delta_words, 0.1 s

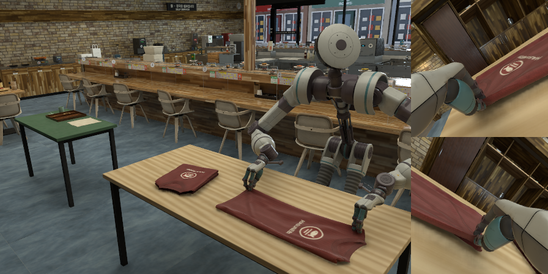R 219 865 1765, -32 89 -32, -64 -45 -62, 0, tips 23 50 153, 31 67 155, 4 58 153. L 640 867 1334, -33 89 -31, 65 45 62, 0, tips 22 -45 154, 31 -63 155, 6 -65 154. Base. Camera 909, -1 30 95, 100 4 0

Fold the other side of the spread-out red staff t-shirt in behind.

R right 1 down 3 away 1t504536483i498473487m503491495 L right 1 down 2 away 1 open 1t504458481i497527487m501511494
